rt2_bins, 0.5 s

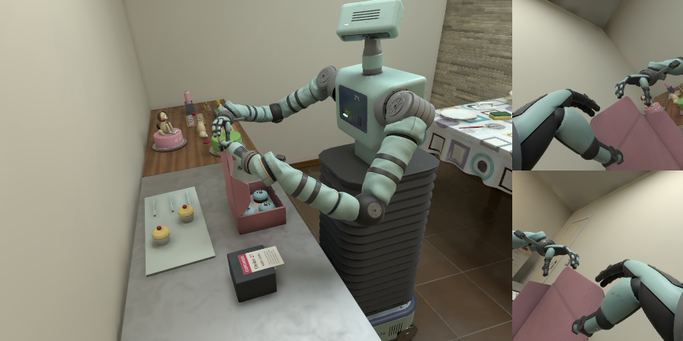R 547 -87 286, 20 75 -62, 45 50 74, 66, tips 13 0 104, 18 79 105, 4 79 106. L 546 79 286, 19 -75 -63, -45 50 -74, 67, tips 12 1 104, 18 -79 105, 3 -79 105. Base. Camera 672 977 713, -19 -86 -47, -96 26 -9

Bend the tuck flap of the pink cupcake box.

0 139 138 109 116 105 150 43 128 128 128 128 128 128 128 128 128 139 118 110 138 105 106 45 128 128 128 128 128 128 128 128 128 128 128 128
